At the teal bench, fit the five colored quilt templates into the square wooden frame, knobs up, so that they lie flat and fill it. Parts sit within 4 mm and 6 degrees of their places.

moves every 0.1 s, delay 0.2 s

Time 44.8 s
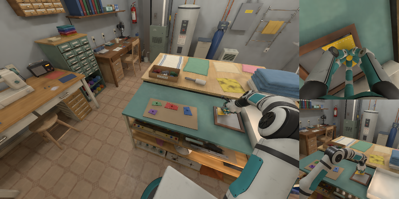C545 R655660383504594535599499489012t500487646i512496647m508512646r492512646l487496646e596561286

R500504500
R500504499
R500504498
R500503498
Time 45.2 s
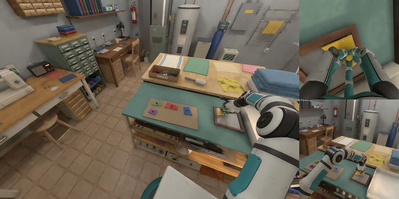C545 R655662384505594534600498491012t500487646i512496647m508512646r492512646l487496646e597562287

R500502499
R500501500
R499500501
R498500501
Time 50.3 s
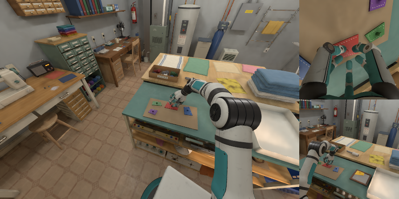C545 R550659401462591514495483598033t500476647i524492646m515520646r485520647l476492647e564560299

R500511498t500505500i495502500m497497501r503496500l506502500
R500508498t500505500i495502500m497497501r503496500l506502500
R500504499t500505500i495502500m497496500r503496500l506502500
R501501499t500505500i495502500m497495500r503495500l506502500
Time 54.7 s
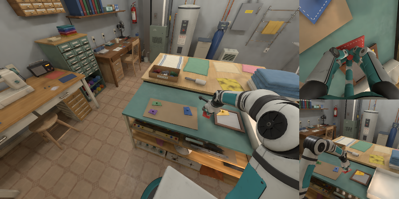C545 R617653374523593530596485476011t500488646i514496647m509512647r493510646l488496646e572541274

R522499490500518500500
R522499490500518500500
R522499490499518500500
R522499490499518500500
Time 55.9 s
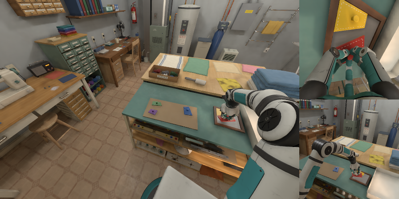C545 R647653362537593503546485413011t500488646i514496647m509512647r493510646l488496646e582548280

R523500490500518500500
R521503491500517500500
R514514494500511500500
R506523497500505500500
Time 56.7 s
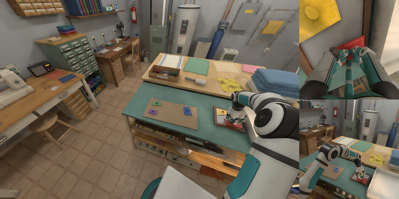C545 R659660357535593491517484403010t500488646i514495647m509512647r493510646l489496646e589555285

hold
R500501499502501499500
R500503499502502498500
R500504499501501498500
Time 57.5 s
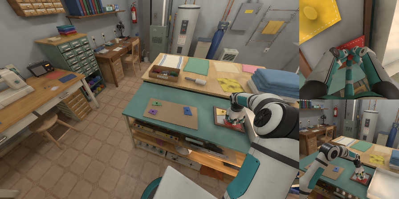C545 R659663357537592492515486402010t500488646i514495647m509512647r493510646l489496646e589555286

R501502499
R501500498
R501500496t501512493i481507488m488483487l518502490
R502500495
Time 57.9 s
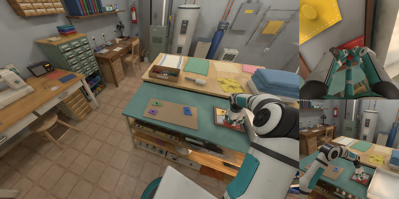C545 R659664357537592492515486402010t500488646i515495647m509512647r493510646l489496646e589556286

hold
R501500497
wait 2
Rt500507496i490503494m494491494r506494495l509502495
R501499497t500501500i499500500m500499500r501500500l501500500
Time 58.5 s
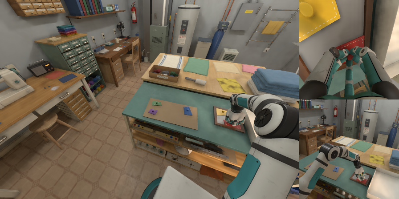C545 R659664356537592493515486402011t500487647i515495647m509512647r492510646l488496647e589555285

Rt500499500i501500500m500501500r500501500l499500500
R501499498m500501500r500501500
R501498498t500500499i500500499m500501499r500501499l499500499
Rt500500499i501500499m501501499r500501499
R501498498t500496499i504499500m503504500r497504500l495499500
R501495498t500491499i508498499m505506500r495507500l490497500
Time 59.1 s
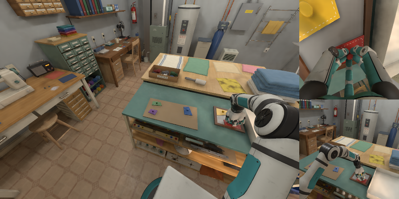C545 R659664356537593492515486402015t500485647i517495647m510514646r491512646l486495646e589555285

R500483499t500488499i508498500m505507501r494508501l487497500
R497472500i504498500m503504500l492498500
R486470504501498500500t500498500m501502500l497499500
R472476509501495500500l501500500
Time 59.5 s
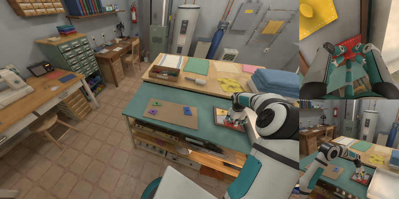C545 R659657356537592492515486402034t500473646i524493646m515520647r486519647l475492646e587553283

R460486514501493500500t500502501
R453495517501492500500
R450499518502492499500
R450499518502491500500
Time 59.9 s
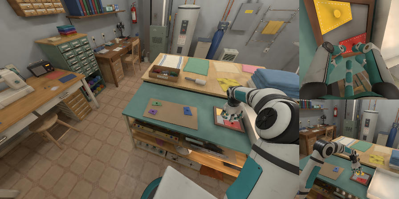C545 R643651362538592498525487404035t500474647i524492647m515520646r485520647l476492646e579548281

R450499517501491500500
R451499517502492500500
R451499517502492501500
R451499517502491501500
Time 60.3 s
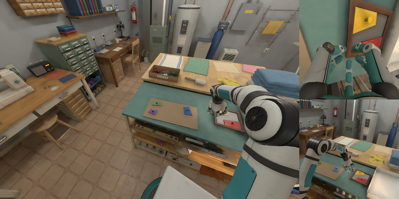C545 R621651371539592505537489408034t500475647i524492647m515520646r485520647l476492646e571545281

R450499517502491500500
R450499517502491500500
R451499517501491501500
R451499517501492501500
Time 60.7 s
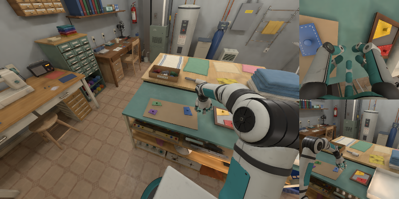C545 R598650379538592513549492413034t500475647i524492647m515520646r485520647l476492646e563545282

R451499517502492501500
R451499517502491501500
R451499517502491501500
R450499518502491501500
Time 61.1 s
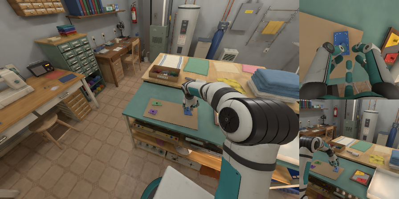C545 R576651387535592519560493420034t500475647i524492647m515520646r485520647l476492646e556546284

R450499517502491501500
R451499517502492501500
R451499517502492501500
R451499517502491501500
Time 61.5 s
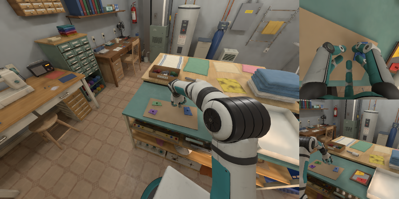C545 R554651395532591526570496429034t500475647i524492647m515520646r485520647l476492646e548549288

R451498517501491501500
R451499517501491502500
R451501517502491502500
R454504516502492501500
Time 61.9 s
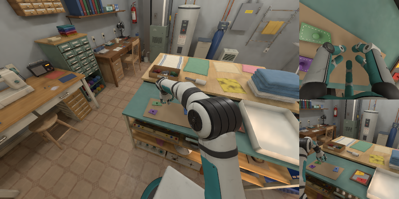C545 R532651403527591531579498438034t500475647i524492647m515520646r485520647l476492646e540555292

R466512512501494501500
R480519507501496501500
R492514502
hold
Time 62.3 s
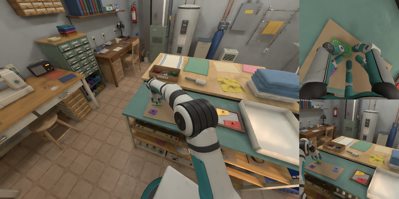C545 R516656409523591534584499446034t500475647i524492647m515520646r485520647l476492646e534562297

hold
hold
R500505499t500502499i499501500m499499500r502498499l501500500
R500511498t500506499i496502500m497496500r504495499l504501500
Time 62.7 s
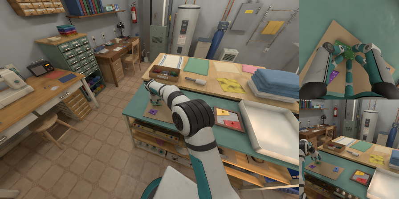C545 R516657409522591535584500446034t500475647i524492647m515520646r485520647l476492646e534563297

R501513498t500505500i495502500
R501511498t500504500i495502500m497496500r503496500l504502500
R501508498t500504500i495501500m497496500r503497500l504502500
R500504499t500505500i495501500m497496500r503497500l504502500
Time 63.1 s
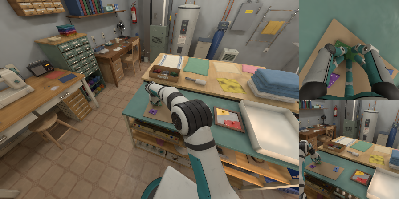C545 R516663409522591535584500446024t500480646i520494647m512517647r489516646l480493646e533564299

R500501499i495502500m497496500r503496500l504501500
R500500499t500504500i495502500m497496500r502496500l505501500
Rt500505500i494502500m497495500r503496500l505501500
Rt500499500i499500499m500500499r500499500l505502500
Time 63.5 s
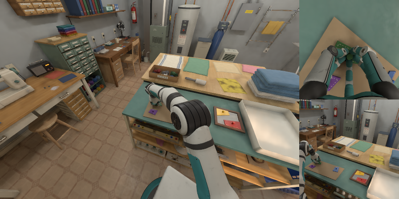C545 R516664409522591535584500446015t500485647i515495647m510513647r491512647l484495647e533565299

Rt500501499i496501498m498497498r501498499l501501499
Rt500507496i490503494m494491494r506492495l507502495
Rt500512494i483506491m490486491r509487491l513504492
Rt500510495i485505491m491487492r509488492l512504493
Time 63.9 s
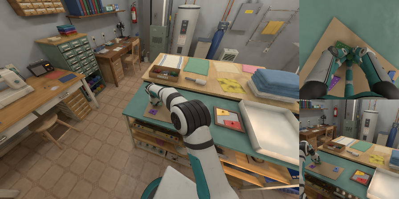C545 R516664409522591535584500446013t500485647i514495647m509512647r492512647l486495646e533565299

R500497498r508489492
R500488498
R502478498500499500500i486505492
R511471495500497500500
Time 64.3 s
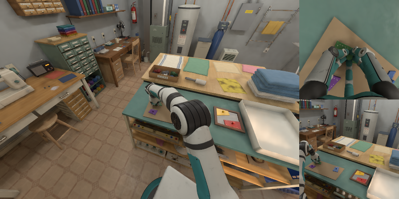C545 R516663409522591535584500446012t500486646i513495647m508512647r492511647l487495646e533564298

R523471491500494500500
R537480487500489500500
R546493483500486500500
R550499481499485501500t500510495r509489492l512504493
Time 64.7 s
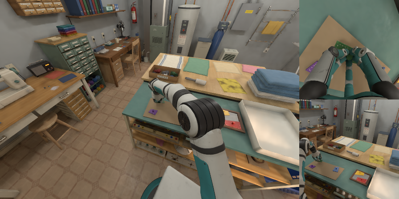C545 R525652406519591537589500455012t500486646i513496647m508512647r492511647l487495646e540555292

R550499481499484501500t500511494i483506490m490486490r510487490l514505492
R550498482499485500500t500513493i482506489m489484489r511486489l516505490
R550498482500485500500i481506488m489484488r512485488l516506490
R550499482500484500500
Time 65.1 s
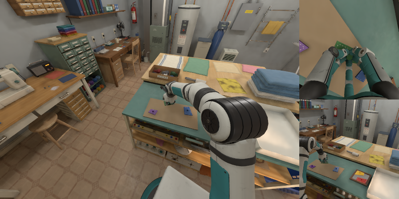C545 R547652399509592539597500477011t500486646i513496647m508512647r492511647l487496646e551547284

R551499481499484499500
R551499481499485499500
R550499482499485500500
R550499482499484500500
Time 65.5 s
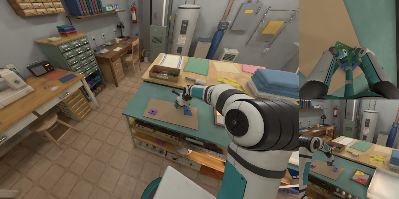C545 R569652391500592540600500500011t500487646i513496647m508511647r492511647l487496646e561543279

R550499482500484499500
R550499482500484499500
R550499482499484500500
R551499482499484500500
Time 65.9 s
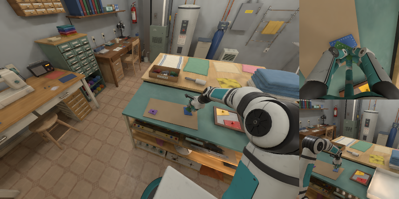C545 R590653384491592538597500524011t500487646i513496647m508511647r492511647l487496646e570542276

R551499482499484499500
R550499482500485499500
R550499481500485500500
R550499482499484499500
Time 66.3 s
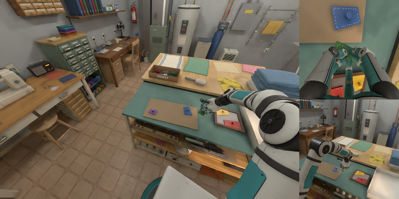C545 R612653377482592534589500546011t500487646i513496647m508511647r492511647l487496646e581545277

R550500482499484499500
R550500482500485500500
R546503483500486500500
R529514489500491499500
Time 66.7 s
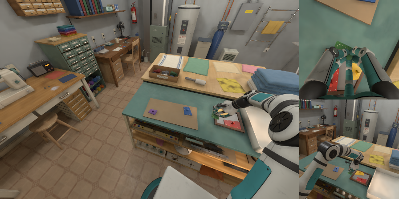C545 R637653368474592528573500568011t500487646i513496647m508511647r492511647l487496646e593552278

R511523495
R502517499t500511493i484506490m491486491r511487490l513504492
Rt500509495i487505492m492489493r509489492l511504494
hold
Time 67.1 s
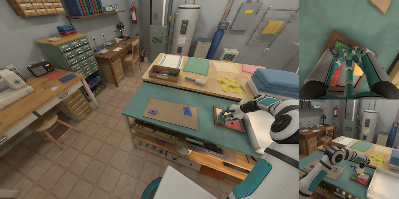C545 R642660366473593526569500572011t500486646i513496647m508511647r492511647l487496646e599558281

hold
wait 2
R499499499500499500500
hold
hold
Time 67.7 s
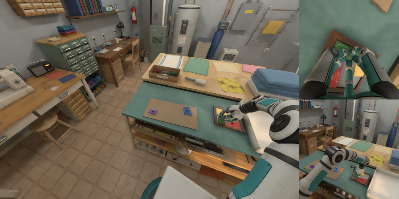C545 R642660367473593526569500572012t500486646i513496647m508512647r492511647l487496646e599558281

hold
R500500499501501499500
R500501499501503498500
R500502499501503497500
R500504498
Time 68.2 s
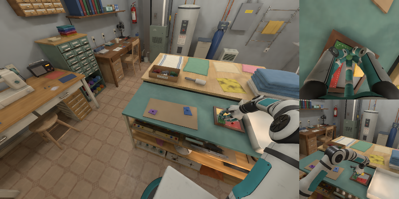C545 R642660367474593527570499572012t500486646i513496647m508512647r492511647l487496646e598557280

R500504499
R500504499
R500503499
R500503499
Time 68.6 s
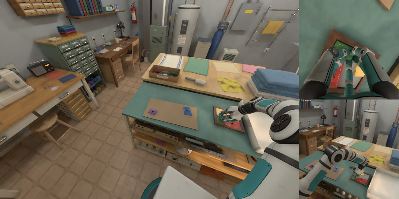C545 R642662367477593528571497570012t500486646i513496647m508512647r492511647l487496646e598557281

R499502498
R498500498
R498500498
R498500498
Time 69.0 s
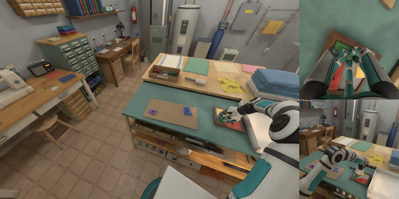C545 R642664367477593528571497570012t500486646i513496647m508512647r492511647l487496646e598557281

Rt500510494i486504492m492487492r510488491l512504493
Rt500511494i484505491m491485491r511487490l514504492
Rt500513493i483506490m490484489r512485488l515505491
Rt500513492i482506489m489483488r513484487l516505490
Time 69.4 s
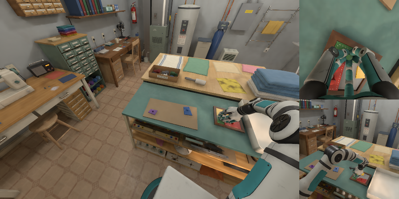C545 R641664366477593528571497570012t500487646i513496647m509512647r492511647l487496646e598557281

hold
R499499499t500507496i490503495m494491494r507492494l508503495
Rt500499500i500500501m500500501r500499500l500500501
R499498499i501500500m500501500r499500500l499500500
Rt500499500r500500499
R499498499i501500499m500500499r500500499l499499499
Rt500499499i501499499m501500499r500500499
R499497499t500495500i505498499m503503499r498504499l496498500
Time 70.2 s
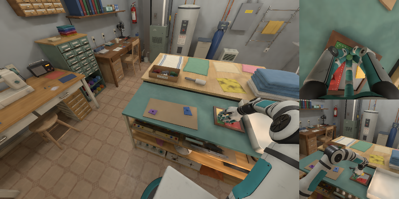C545 R641663366477593528571497570016t500485646i515496647m509514648r491513647l485496646e597556280

Rt500492500i508497500m506507499r495507499l492497500
R500491499t500492500i508497500r493509499l491497500
R501480499t500495500r496505500l494498500
R497472501501498500500m501502500l497499501
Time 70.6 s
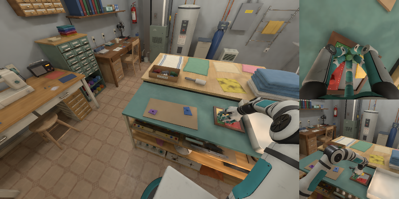C545 R641662366477593528571497570030t500478646i521493647m514519646r487519646l479493646e597556280

R489471504501494500500r500499501
R479477507501490500500
R471489510502486499500
R467497513502483499500t500499500
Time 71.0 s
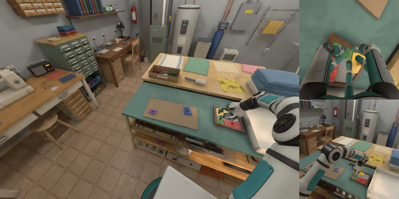C545 R636651368475593527565496576034t500476646i524492647m515521646r485521647l476492647e593552278

R466500513502483500500
R467500512503483500500
R467499512503483499500
R466498513502483499500
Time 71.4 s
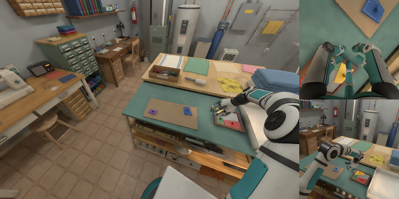C545 R621650374469592523543492590034t500475646i524492647m515521646r485520647l476492647e589552281

R466499513502483500500
R467499513503483500500
R467499512503483500500
R466499512503483501500
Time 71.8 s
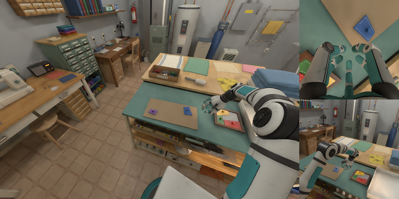C545 R606650380465592518518488598034t500475646i524492647m515521646r485520647l476492647e584553285

R467499512503483501500
R467501512502483500500
R467505512502484500500
R472511510502486501500
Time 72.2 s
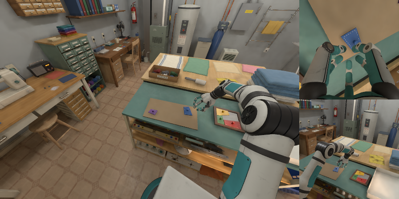C545 R591650385461591511492485599034t500475646i524492647m515521646r485520647l476492647e580556290

R481517507502490501500
R490516503
R497507500501499500500
hold
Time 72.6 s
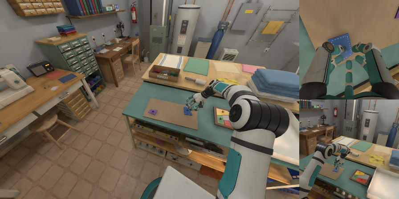C545 R582657389459591507478483596034t500475646i524492647m515521646r485520647l476492647e578560295

hold
hold
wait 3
R501505499t500503500i497501500m498497500r503497500l504501500
R501511499t500504500i495502500m497496500r503496500l505502500
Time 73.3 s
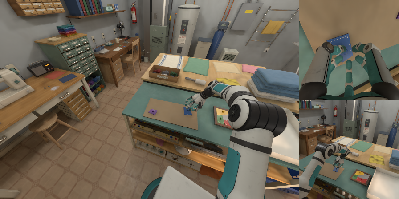C545 R582657389459591507477482596034t500475646i524492647m515521646r485520647l476492647e578560295

R500513499t500504500r504496500l505502500
R500512498t500504501i495502500m497496500r504495500l505502500
R500508498t500504501i495502500m497496500r503495500l506502500
R500504499t500505500i495501500m497496500r503495500l506502500
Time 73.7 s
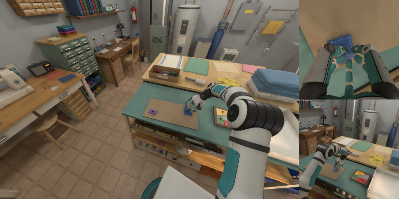C545 R582662389459591507477482596026t500479646i520494647m512517647r488516647l481494647e578562297

R500501499t500506500i495501500m497496500r504495500l506502500
R500500499t500506500i495502500m497496500r504495500l506502500
Rt500504500i499500499m497495500r501499499l501500499
Rt500505497i491502495m496494496r505493495l508502495
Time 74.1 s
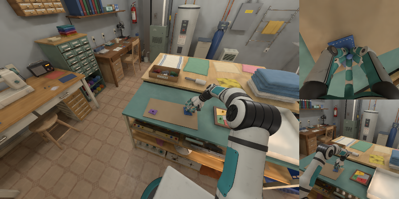C545 R582664389459591507477482596015t500485647i516495648m509513647r492512648l486496648e578562297

Rt500509494i484505491m492488491r509487490l514504491
Rt500513491i480506487m488484486r512483486l520506487
Rm489485488r512484488l519506488
Ri481506488
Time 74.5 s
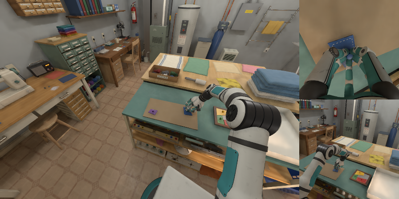C545 R582665389459591507477482596011t500486647i515495647m508512647r492510647l488496647e578563297

R500497498t500511493i482506489m490485489l518506489
R500488498
R501478499
R505471498500504500500
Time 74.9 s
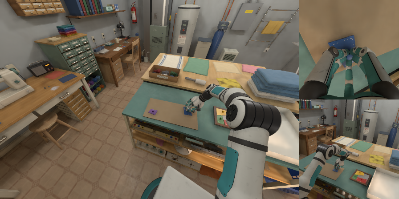C545 R582664389459591507477483596010t500487646i514496646m508512646r492509647l488496646e578562297

R510472496500509500500
R514481496500514500500
R516493496500517500500
R517499495500518500500
